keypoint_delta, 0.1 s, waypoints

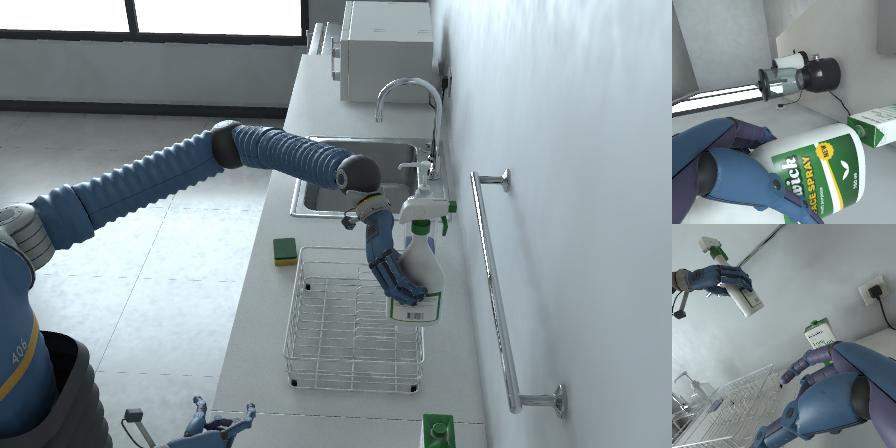R -210 1064 927, 20 20 96, 98 -3 -19, 58, tips 15 -10 141, 15 93 142, 7 34 80, -9 32 70. L 153 880 1053, 72 64 -27, 34 1 94, 61, tips 16 -1 144, 22 -78 143, 6 -75 143, -10 -73 138. Camera 1309, 0 58 82, 100 0 0

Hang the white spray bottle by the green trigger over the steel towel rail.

R500499501503501498494502501t500500500i500501500m500500499r500500499 L530499497493501493507503520t499467502i498525493m500512496r500508498
